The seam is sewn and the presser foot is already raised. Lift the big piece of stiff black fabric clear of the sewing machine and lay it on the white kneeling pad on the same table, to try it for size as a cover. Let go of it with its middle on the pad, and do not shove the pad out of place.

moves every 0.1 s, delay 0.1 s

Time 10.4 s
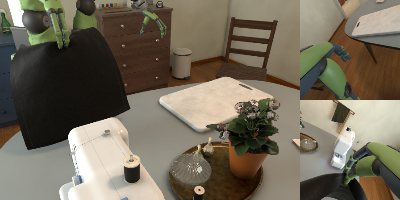C530 R432553439506599484532483407001t516529646i526544643m508544645e373456540 L504592614500600500404500528118t515527641i523390644m506390644e436464666

R502491501e496500502
hold
hold
hold
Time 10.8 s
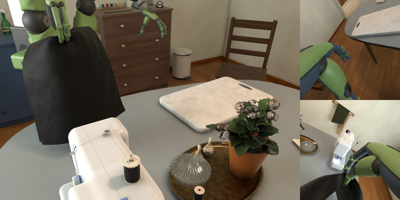C530 R433549439506599484532483407001t516529646i526544643m508544645e370457541 L504592614500600500404500528118t515527641i523390644m506390644e436464666

hold
hold
hold
hold
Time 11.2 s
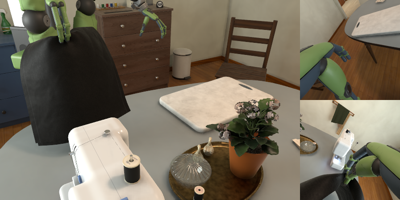C530 R433549439506599484532483407001t516529646i526544643m508544645e370457541 L504592614500600500404500528118t515527641i523390644m506390644e436464666

hold
hold
hold
hold
